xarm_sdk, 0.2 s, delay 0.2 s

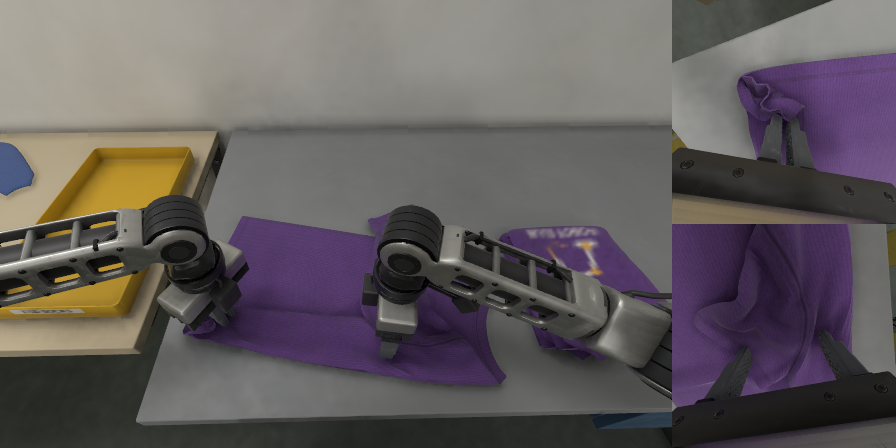R 337 -81 816, 0 0 -100, -99 14 0, 80. L 349 177 821, 1 0 -100, 87 -50 0, 7. Base. Head 0 49. Camera 118 0 1302, 66 0 -75, 0 -100 0
right.set_servo_cartesian([337.2, -81.5, 816.3, -180.0, -0.2, -98.0])
right.set_gripper_position(620)
left.set_servo_cartesian([349.5, 176.6, 821.0, 179.8, -0.2, 60.3])
left.set_gripper_position(54)
base.move(0.0, 0.0, 0.0)
head.move(0.0, 48.7)

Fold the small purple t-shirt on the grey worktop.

right.set_servo_cartesian([337.2, -82.5, 812.7, -180.0, -0.3, -98.2])
left.set_servo_cartesian([359.7, 194.1, 820.5, 179.8, -0.3, 60.3])
left.set_gripper_position(66)
base.move(-0.2, 0.0, 0.0)
head.move(-0.1, 48.6)
